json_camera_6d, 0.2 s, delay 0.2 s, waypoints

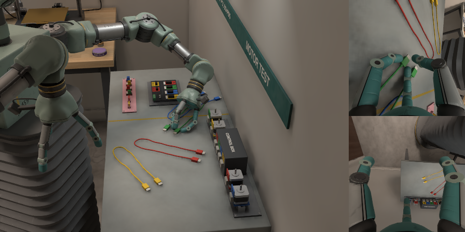R -265 71 1024, 1 84 55, 36 -52 78, 142, tips 0 -82 147, 71 41 147, -71 41 147. L 14 40 1573, -39 90 -20, -34 -34 -88, 25, tips 0 21 147, 18 -9 146, -18 -9 146. Base. Camera 914, -1 -84 -55
{"right": {"position": [-0.265, 0.071, 1.024], "rotation": [-0.935, -0.189, 0.301, 0.356, -0.515, 0.780], "gripper": 0.142, "thumb": [0.000, -0.082, 0.147], "index": [0.071, 0.041, 0.147], "middle": [-0.071, 0.041, 0.147]}, "left": {"position": [0.014, 0.040, 1.573], "rotation": [0.856, 0.277, -0.437, -0.339, -0.339, -0.878], "gripper": 0.025, "thumb": [0.000, 0.021, 0.147], "index": [0.018, -0.009, 0.146], "middle": [-0.018, -0.009, 0.146]}, "base": [0.000, 0.000, 0.000]}

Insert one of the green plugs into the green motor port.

{"right": {"position": [-0.265, 0.071, 1.024], "rotation": [-0.935, -0.188, 0.302, 0.356, -0.516, 0.780], "gripper": 0.142, "thumb": [0.000, -0.082, 0.147], "index": [0.071, 0.041, 0.147], "middle": [-0.071, 0.041, 0.147]}, "left": {"position": [0.013, 0.045, 1.576], "rotation": [0.848, 0.282, -0.449, -0.351, -0.337, -0.874], "gripper": 0.010, "thumb": [0.000, 0.010, 0.147], "index": [0.012, -0.007, 0.147], "middle": [-0.013, -0.007, 0.147]}, "base": [0.000, 0.000, 0.000]}
